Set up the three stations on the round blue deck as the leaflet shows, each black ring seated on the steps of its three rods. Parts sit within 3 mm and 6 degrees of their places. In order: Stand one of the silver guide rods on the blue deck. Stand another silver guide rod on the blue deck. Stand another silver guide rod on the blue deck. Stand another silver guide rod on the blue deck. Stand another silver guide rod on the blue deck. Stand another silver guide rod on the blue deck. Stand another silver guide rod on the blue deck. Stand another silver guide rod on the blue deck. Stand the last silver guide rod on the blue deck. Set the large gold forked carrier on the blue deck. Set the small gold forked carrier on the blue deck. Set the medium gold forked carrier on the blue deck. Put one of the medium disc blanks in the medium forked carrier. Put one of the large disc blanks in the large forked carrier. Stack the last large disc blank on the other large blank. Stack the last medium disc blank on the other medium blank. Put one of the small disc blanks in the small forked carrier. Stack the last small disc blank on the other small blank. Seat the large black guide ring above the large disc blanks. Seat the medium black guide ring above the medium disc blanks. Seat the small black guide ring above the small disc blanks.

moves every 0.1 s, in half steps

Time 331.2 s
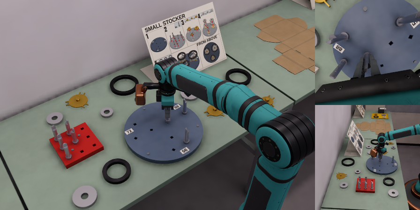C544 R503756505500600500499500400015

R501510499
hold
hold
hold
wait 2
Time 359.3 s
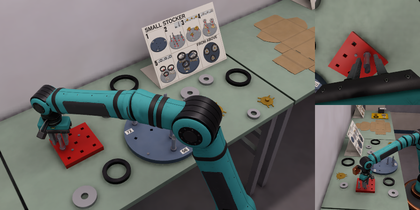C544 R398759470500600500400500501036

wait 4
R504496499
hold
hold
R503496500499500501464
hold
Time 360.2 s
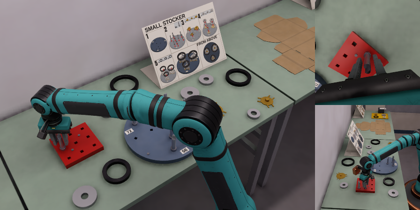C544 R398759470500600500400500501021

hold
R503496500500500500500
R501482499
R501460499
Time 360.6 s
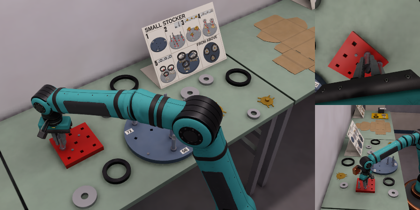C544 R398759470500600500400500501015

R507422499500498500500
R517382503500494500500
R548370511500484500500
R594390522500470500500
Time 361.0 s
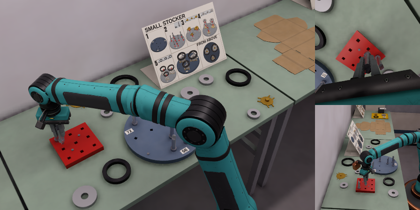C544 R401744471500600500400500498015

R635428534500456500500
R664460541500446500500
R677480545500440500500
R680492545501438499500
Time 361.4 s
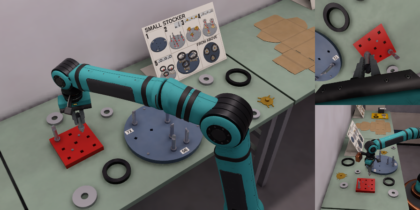C544 R423736477500600499404499472015

R681496547501438499500
R681496547501440499500
R683496545500440500500
R683496545500440500500
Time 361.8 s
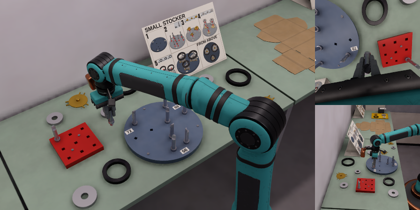C544 R452735485500600499419499442015

R683502545501438499500
R680510545503440500500
R653532538501448499500
R606562526501464499500
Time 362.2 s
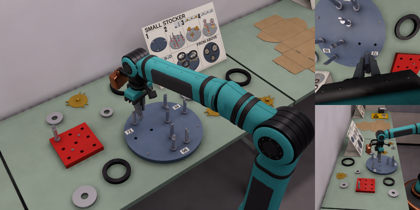C544 R479737492499600500442499419015

R559578514
R525574505
R510554501
R503532500
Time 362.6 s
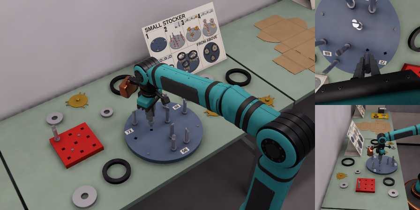C544 R486749494500600500449500414015

R503516500
hold
R501500499
hold
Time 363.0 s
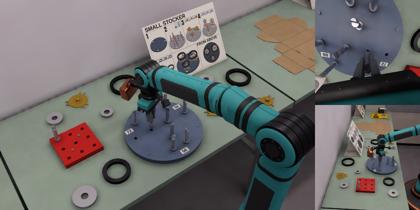C544 R486751494500600500449500414015

hold
hold
R501510499
R501524499
R501534499
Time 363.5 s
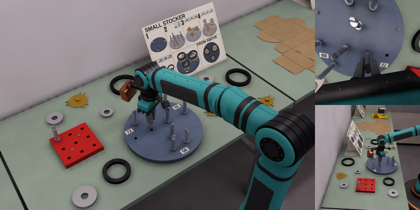C544 R486754494500600500449500414015

R501534499
R503526497
R501518499
hold
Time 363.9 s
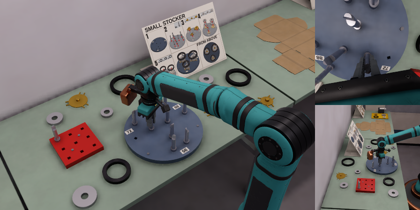C544 R486758494500600500449500414015

hold
hold
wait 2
R503500500500500500521
hold
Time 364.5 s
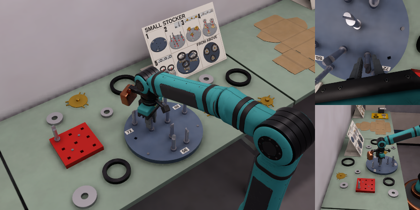C544 R486759494500600500449500414036

hold
hold
R503484497
R503462497
R500424497
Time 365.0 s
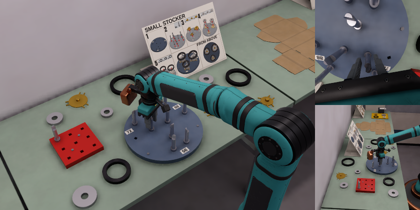C544 R487757494500600500449500414036

R496384499
R473360496
R439356491
R397376485
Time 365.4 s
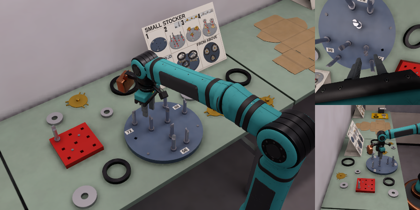C544 R483738494500600500449500414036

R363404480
R340430477
R327452476
R320468474
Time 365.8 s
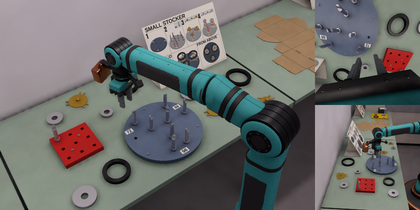C544 R460725491501600500449501414036

R319482473
R316490473
R317494472
R316498473
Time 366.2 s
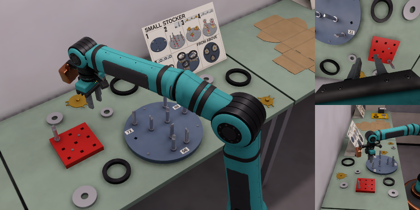C544 R431722487501600500449501414036

R316502473
R323520474
R336550476
R367590481
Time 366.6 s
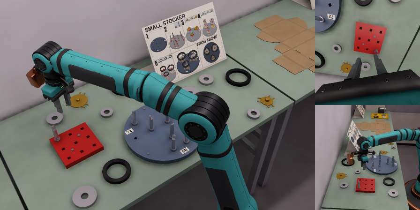C544 R403725483501600500449501414036

R408628485
R448646490
R476642493
R490618496
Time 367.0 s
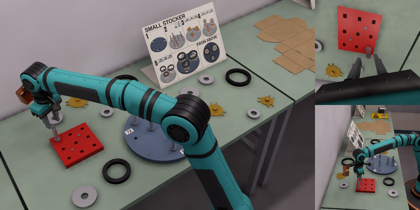C544 R391746482501600500449500414036

R499588499
R501558499
R503534500
hold
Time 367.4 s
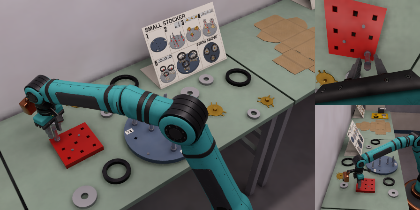C544 R391758481500600500449500414036

R501506499
hold
hold
hold
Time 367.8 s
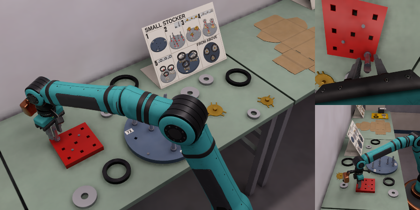C544 R390759481500600500449500414036

R503496500500500500464
hold
hold
R503496497
R503492497
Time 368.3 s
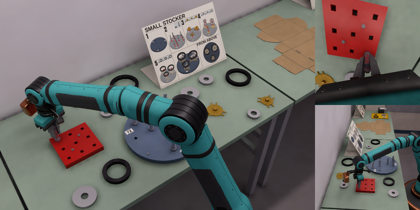C544 R391759482500600500449500414015

R503474497
R504448499
R507410499501502501500
R518382498501506501500
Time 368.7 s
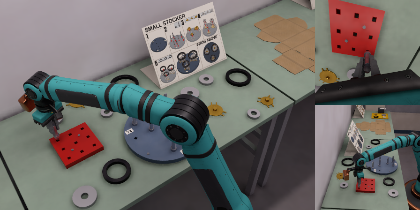C544 R391751481500600500448500414015

R557380500500520500500
R600400501500536500500
R639434502500550500500
R660464500500558500500
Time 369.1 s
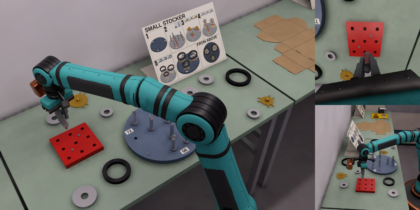C544 R406736482500600500433500426015

R670484502500562500500
R674492500500564500500
R675496502500566500500
R677496500501566499500
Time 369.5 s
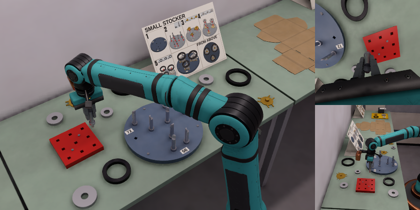C544 R433735482499600500411499454015

R677498500501566499500
R674500500500564497500
R668514500499562499500
R654532500499556499500
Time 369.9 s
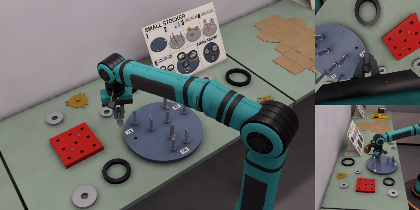C544 R460736483499600499401499488015

R610558499501540499500
R562574500
R525572500
R508556500
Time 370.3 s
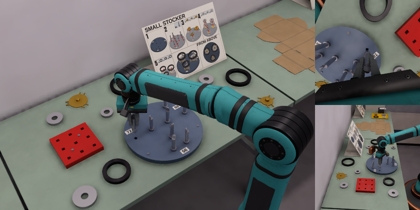C544 R470747483500600500400500501015

R504534499
R504518499
hold
hold
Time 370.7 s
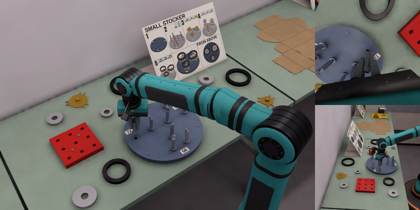C544 R471751483500600500400500501015

R501498499
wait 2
R501510499
R501524499
R501534499
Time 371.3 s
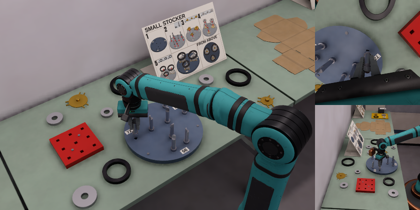C544 R470752483500600500400500501015

R501536499
R503528497
R503518500
hold
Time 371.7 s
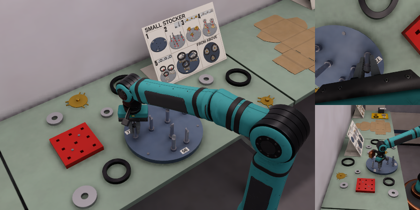C544 R470758483500600500400500501015

hold
hold
R503500497500502500521
hold
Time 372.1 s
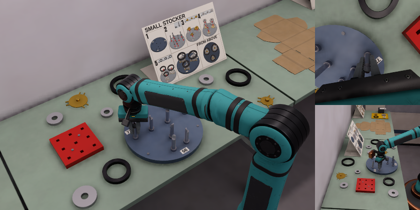C544 R470758483500600500400500501019

hold
R501498499
R501492499
R501474499
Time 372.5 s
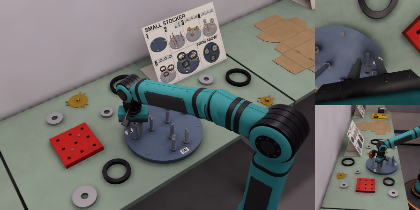C544 R470758483500600500400500502036

R501448499
R499410501
R492380509500502500500
R463378534500510500500
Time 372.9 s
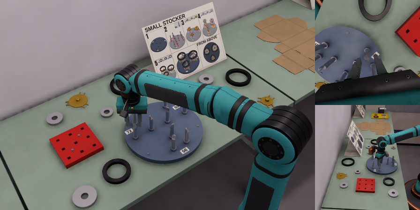C544 R470745484500600500400500502036

R430398563500520500503
R399434591500530500500
R379466606500534500500
R372486613500538500500
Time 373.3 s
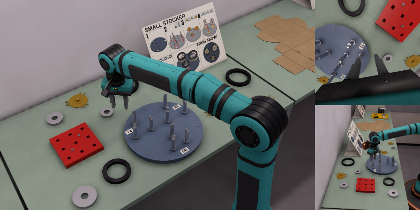C544 R454734497500600500402500517039

R369496616500538500500
R369500616500538500500
R368504617501538501500
R369512616501538501500
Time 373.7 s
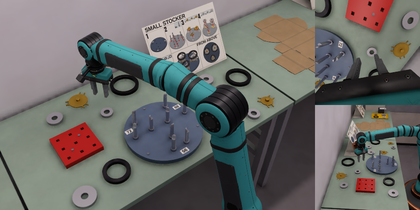C544 R433734516501600500407501537039

R369520616501538501500
R372532615501538501500
R376548611499536501500
R385570603500534503500
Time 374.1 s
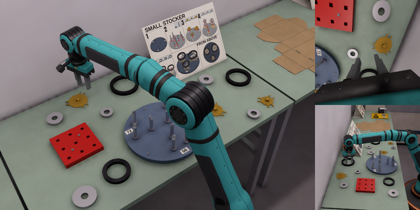C544 R413739533500600500417500555039

R400592590500530500500
R428602564501522501500
R455602540501514501500
R479582519
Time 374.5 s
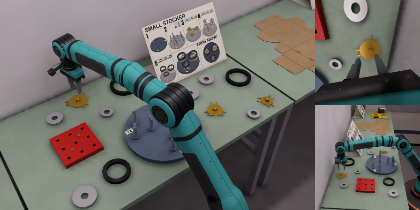C544 R401755544500600500424500565039

R493558507
R497538503
R500520500
R500508500
